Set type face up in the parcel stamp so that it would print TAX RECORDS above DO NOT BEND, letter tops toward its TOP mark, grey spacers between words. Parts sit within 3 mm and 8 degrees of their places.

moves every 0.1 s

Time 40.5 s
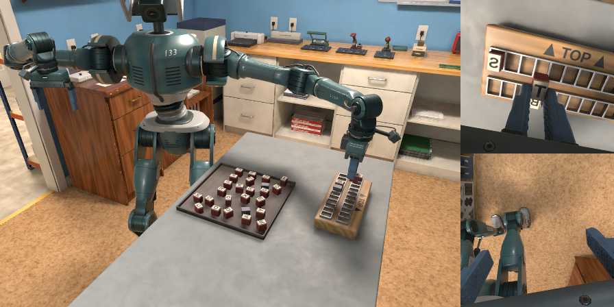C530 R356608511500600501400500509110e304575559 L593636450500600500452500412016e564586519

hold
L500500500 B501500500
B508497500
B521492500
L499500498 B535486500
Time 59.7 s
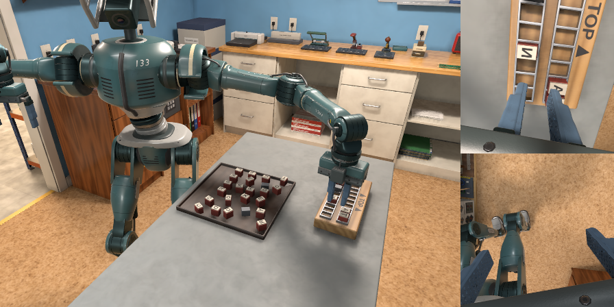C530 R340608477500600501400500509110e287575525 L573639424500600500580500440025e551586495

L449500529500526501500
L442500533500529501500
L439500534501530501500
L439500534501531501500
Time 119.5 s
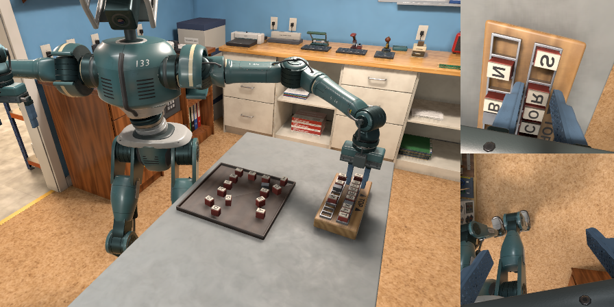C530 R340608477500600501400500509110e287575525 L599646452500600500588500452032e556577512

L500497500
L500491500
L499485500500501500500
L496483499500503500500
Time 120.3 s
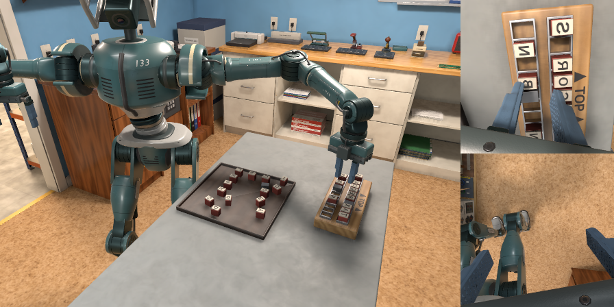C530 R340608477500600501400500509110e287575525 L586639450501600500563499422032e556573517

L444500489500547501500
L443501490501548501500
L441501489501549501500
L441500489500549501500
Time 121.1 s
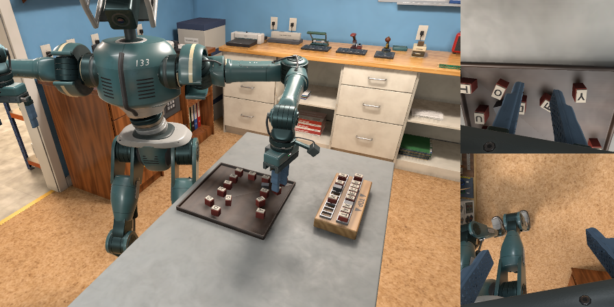C530 R340608477500600501400500509110e287575525 L536639440501600500432501427032e556576513

L443500489500548501500
L441500488500549501500
L442501488500548501500
L443502489500547501500e487523464
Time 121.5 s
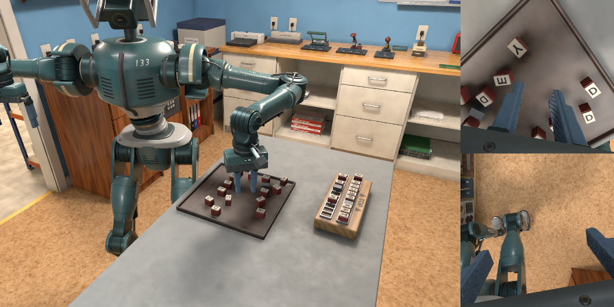C530 R340608477500600501400500509110e287575525 L512639435500600500400500490032e553587500

L447506491501545501500
L455512492501538501500
L468515494500527501500
L482513497500515501500
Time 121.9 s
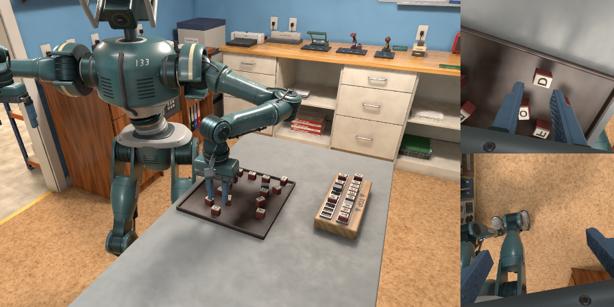C530 R340608477500600501400500508110e287574525 L495644432500600500408500539032e546595486

L492507499500506500500
hold
L499501500
hold
hold
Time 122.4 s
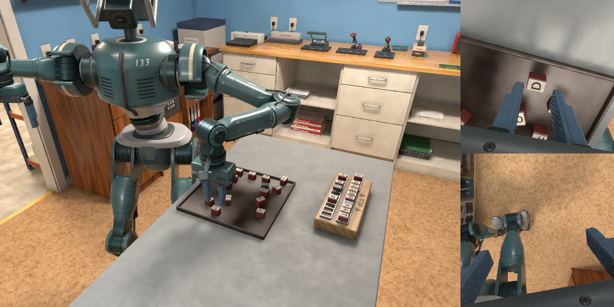C530 R340608477500600501400500509110e287574525 L493645431500600500409500541032e545597485

L501504500
L501510500
L501514500
L500515500
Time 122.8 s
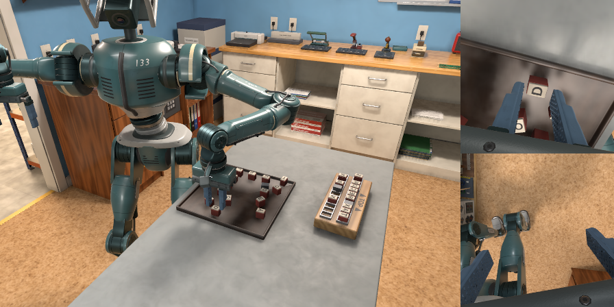C530 R340608477500600501400500509110e287574525 L494650431500600500409500541032e545598485

L500512500
L500508500
L500504500
L500502500500500500484
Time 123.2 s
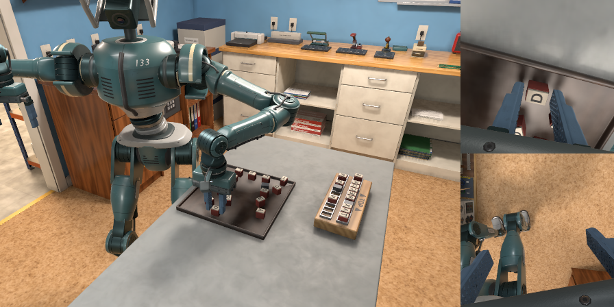C530 R340608477500600501400500509110e287574525 L494653431500600500409500541032e545599486

hold
hold
hold
L500499500
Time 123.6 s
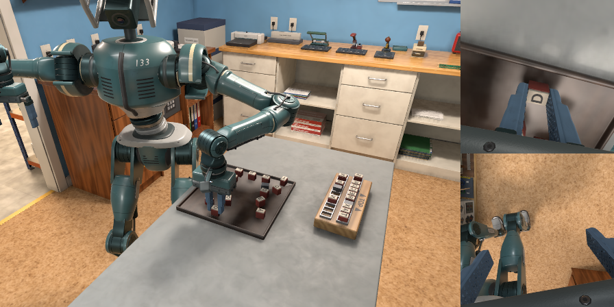C530 R340608477500600501400500509110e287574525 L494653431500600500409500541023e545599486

L500493500500500500491
L500484499
L500471499
L501462500500499500500
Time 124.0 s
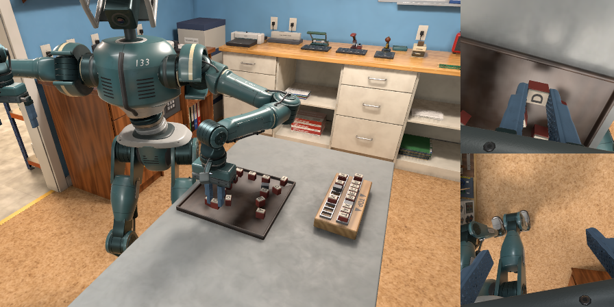C530 R340608477500600501400500509110e287574525 L494644431500600500409500541023e545597485

L505468501500496500500
L512480503500490500500
L527492506500479500500
L540497509500468500500
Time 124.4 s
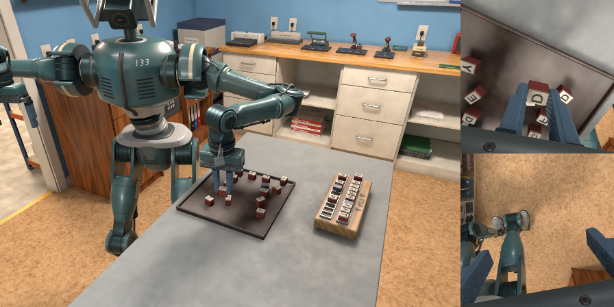C530 R340608477500600501400500508110e287574525 L502637433500600500402500520023e548592489

L550500511500459500500
L555500512500455499500
L558500513500454499500
L558500513500453499500
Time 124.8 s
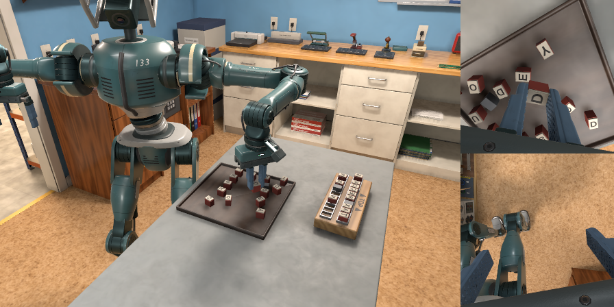C530 R340608477500600501400500509110e287574525 L525636439500600500411500455023e555582506

L557500513500453499500
L558500513500453499500
L558500513500453499500
L557499513500453499500e500488519
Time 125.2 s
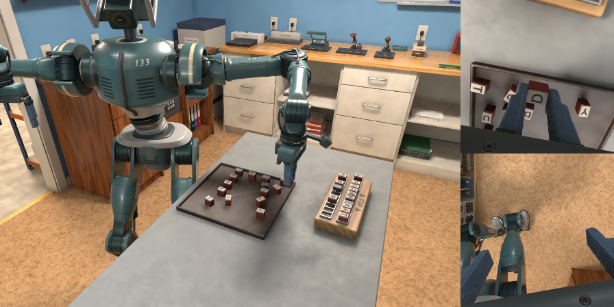C530 R340608477500600501400500509110e287574525 L550637444500600500461500408023e556572517

L558500514500453499500
L558500513500453499500
L558500513500452499500
L558500513500452499500
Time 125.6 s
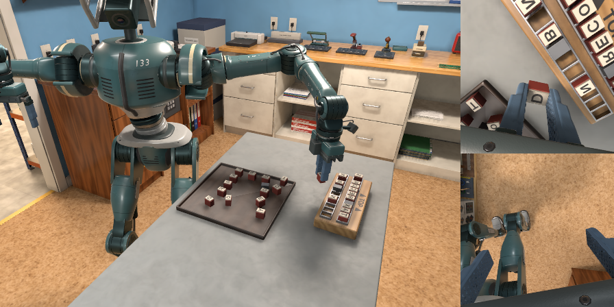C530 R340608477500600501400500509110e287575525 L574637450500600500530500405023e556569522

L557500513500454499500
L555501512500456499500
L548502511500461498500
L539504509500468499500
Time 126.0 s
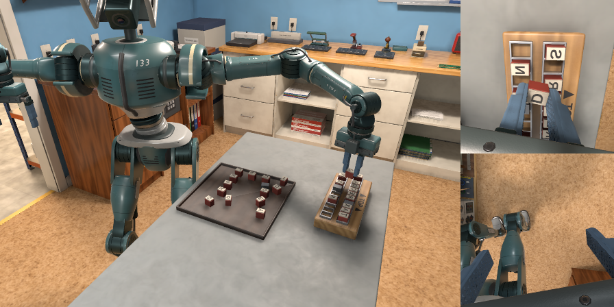C530 R340608477500600501400500509110e287575525 L596637456500600500580500440023e556571519

L525504505500479499500
L512504502500489499500
hold
L501500500
hold
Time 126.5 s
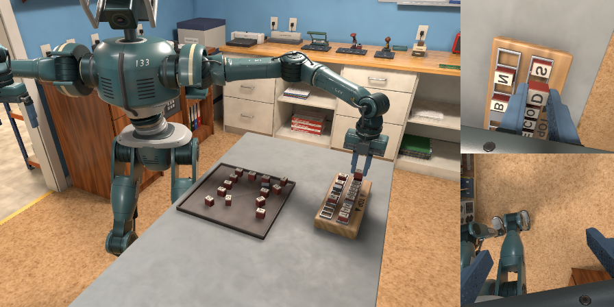C530 R340608477500600501400500509110e287575525 L601638457501600500588499452023e556574516

hold
L499507500
L499514500
L500516500
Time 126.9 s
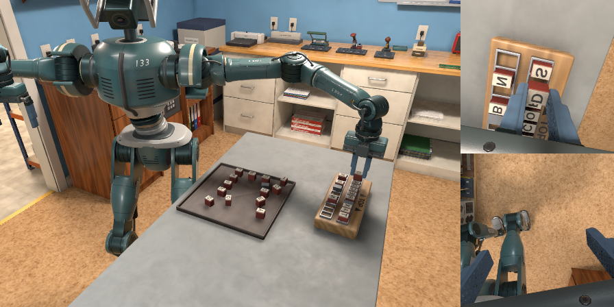C530 R340608477500600501400500509110e287575525 L601641457500600500588499452023e556574516

L501513501500499500500
L500510501
L500507500
L500505500
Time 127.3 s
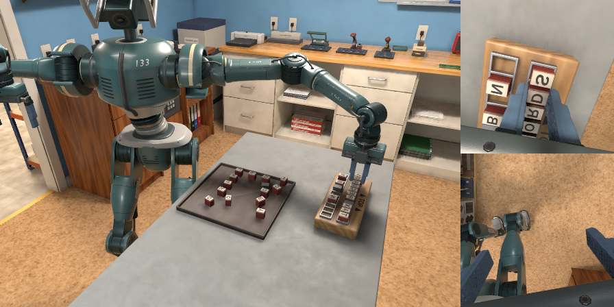C530 R340608477500600501400500509110e287575525 L601646457500600500588499453023e556575515

hold
hold
L500501500501500500510
L500501500501500500509
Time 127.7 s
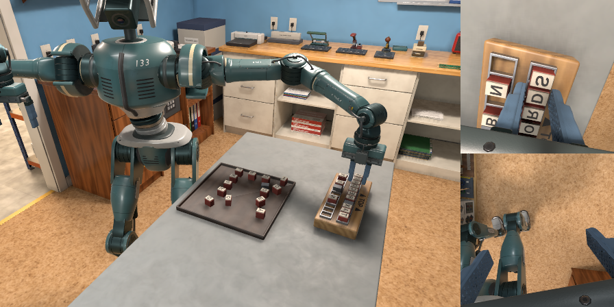C530 R340608477500600501400500509110e287575525 L601646457500600500588500453032e556575515

hold
hold
L500496500
L500491500
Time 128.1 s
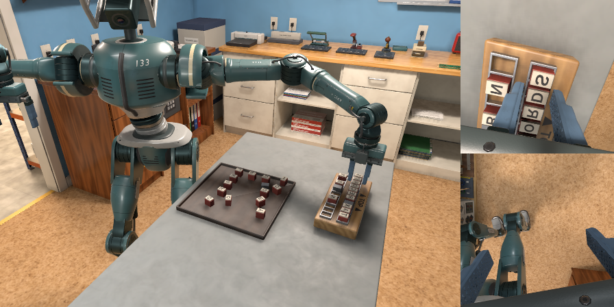C530 R340608477500600501400500509110e287575525 L601645457500600500588500453032e556575514

L498486500500501500500
L495483500
L486485500500503500500
L473493500500506500500
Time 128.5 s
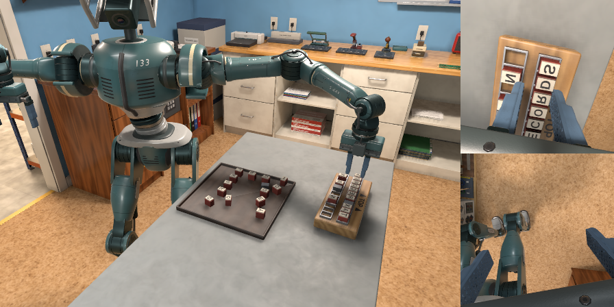C530 R340608477500600501400500509110e287575525 L597639457501600500586500450032e556572517

L458499501500509501500e499485520
L447500502500511501500e498485522
L440500501500512501500e497485520
L436500502500512500500e497488516
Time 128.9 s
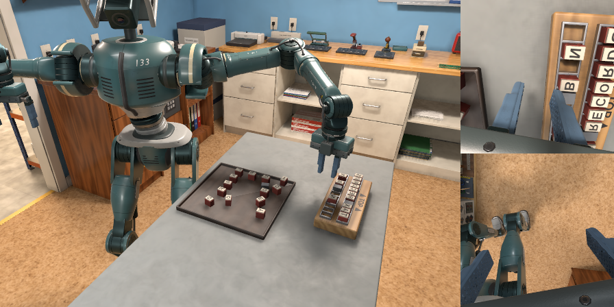C530 R340608477500600501400500509110e287574525 L574639457501600500577500437032e555565526

L438501502500512501500e497490512
L438502501500513501500e498493506
L444506501500512501500e500500501
L451513500500510501500e501503494
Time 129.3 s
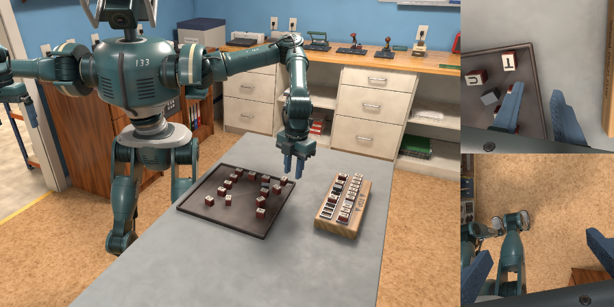C530 R340608477500600501400500509110e287575525 L549641458501600500565500424032e554563529

L465516500500507501500e502506493
L479513501500504501500e501504493
L490507500e501503498
L497503500500501500500e500500498
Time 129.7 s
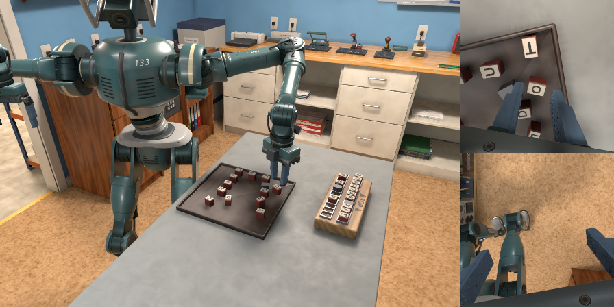C530 R340608477500600501400500508110e287574525 L541645458500600500561500421032e555565527

Le500500499
hold
hold
L500505500
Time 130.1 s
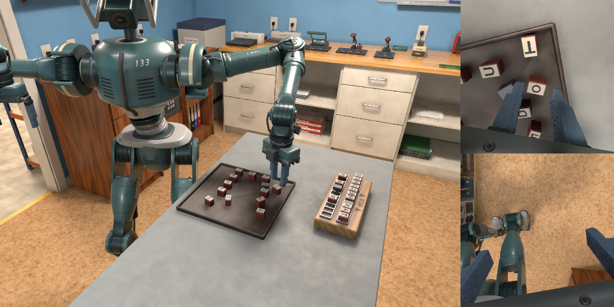C530 R340608477500600501400500509110e287575525 L541646457500600500561500420032e555565526

L500510499
L500514499
L500515500
L500513500
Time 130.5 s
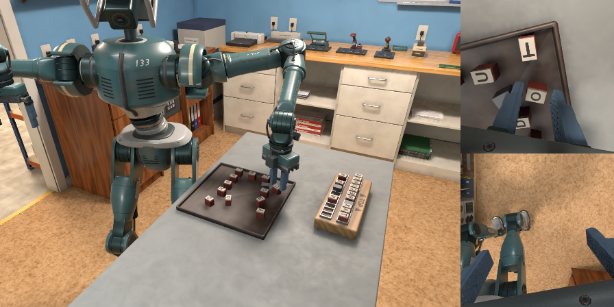C530 R340608477500600501400500509110e287575525 L541651457500600500560500420032e555566524

L500508500
L500504500
hold
hold
L500500500500500500484
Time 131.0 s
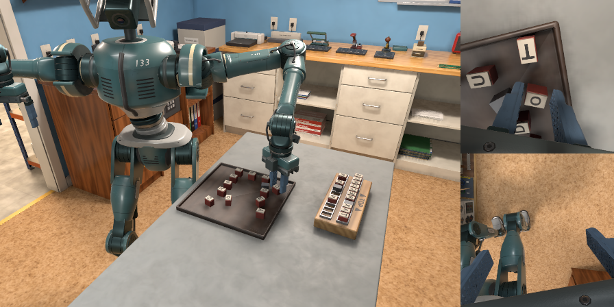C530 R340608477500600501400500509110e287575525 L541653457500600500561500420032e555567524

hold
hold
hold
L500499500
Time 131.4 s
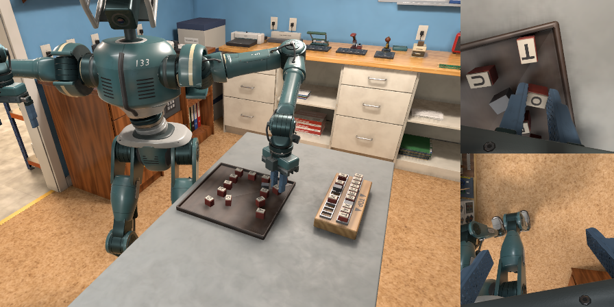C530 R340608477500600501400500509110e287575525 L541653457500600500561500420023e555567524

L500493500500500500491
L500484500
L500471499
L501463499
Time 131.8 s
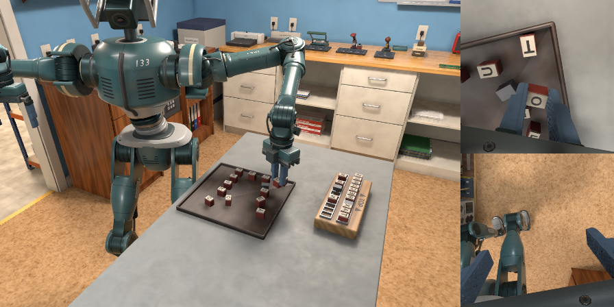C530 R340608477500600501400500509110e287575525 L541644457500600500561500420023e555565526

L503468496500499500500
L508480492500497500500
L517491482501493500500
L526498473501489500500
